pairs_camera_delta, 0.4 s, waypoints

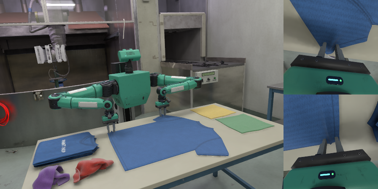R -221 267 1387, 7 97 24, -93 15 -33, 29. L 181 175 1641, 7 97 24, -93 15 -33, 31. Base. Camera 1383, -7 -97 -23

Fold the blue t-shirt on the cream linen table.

R: position x=+0 y=+1 z=+1 rotation rx=+0.1 ry=+0.3 rz=+0.0 grip=-4 | L: position x=+0 y=+3 z=+1 rotation rx=+0.2 ry=+0.0 rz=-0.5 grip=-6
